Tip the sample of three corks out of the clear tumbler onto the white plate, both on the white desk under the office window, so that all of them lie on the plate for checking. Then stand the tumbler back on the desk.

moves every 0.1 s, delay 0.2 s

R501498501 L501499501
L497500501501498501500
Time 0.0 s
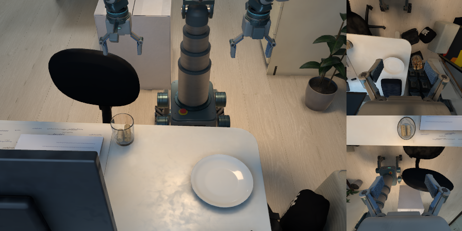C546 R459674483499600500400499499096e400630536 L558668473501600500600499501096e626627515

L491502501502496503500
L483505500503493506500
L476509499504490508500
L470511499505488509500
L467513499506486510500
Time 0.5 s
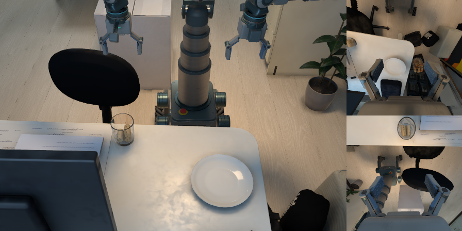C546 R460674483499600501400499499096e400630536 L553670473495600503600505509096e625628513

L466514500506485511500
L467514499506485512500
L467515499506486512500
L468516499506485511500
L468516499506485511500e491516495
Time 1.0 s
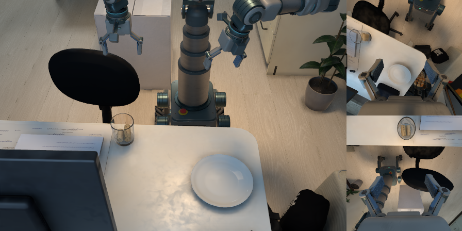C546 R459674483499600501400499499096e400630536 L536678472477597510593519533096e618636508

L470515498506485512500
L470515498506485512500
L471516499506485512500
L472516499506485512500
L473516498506485511500
